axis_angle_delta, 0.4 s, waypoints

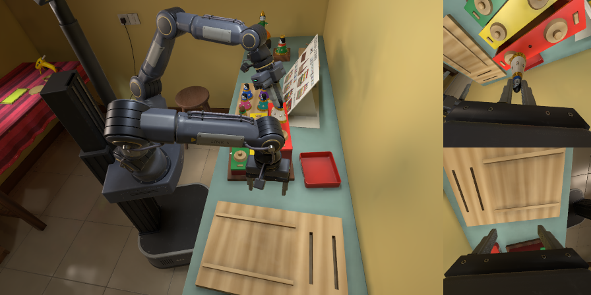R 469 -410 1021, 0 1 -100, -93 36 0, 86. L 573 -135 1119, 28 -38 -88, 80 60 -1, 17. Base. Camera 361 -833 1670, -1 69 -72, 99 -11 -12

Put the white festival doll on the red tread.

right position: 0.0 0.0 0.0
left position: -0.1 -3.9 -2.8; rotation: -0.34 -0.32 -0.89 0.7; gripper: 1.5
base: 0.0 0.0 0.0
